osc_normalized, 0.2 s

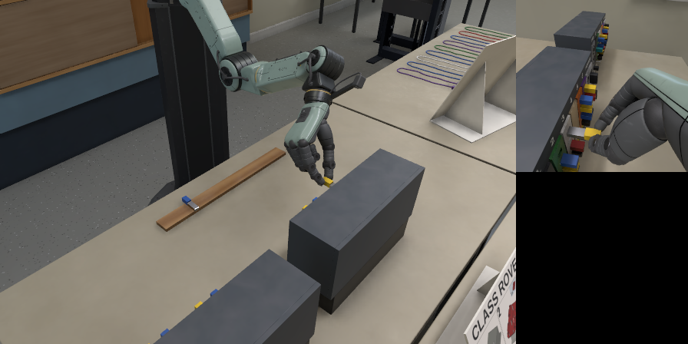R 748 316 171, 43 29 -86, 54 -84 -1, 1, tips 20 42 148, 22 69 150, 8 54 76, -13 51 68. Base. Camera 1484 90 754, -79 9 -60, 11 99 0

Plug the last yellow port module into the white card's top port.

[0.032, 0.025, -0.001, 0.000, 0.000, 0.000, 1.00, 0.000, 0.000, 0.000, 0.000, 0.000, 0.000, 0.000, 0.000, 0.000, 0.000, 0.000, 0.000, 0.000, 0.000, 0.000]
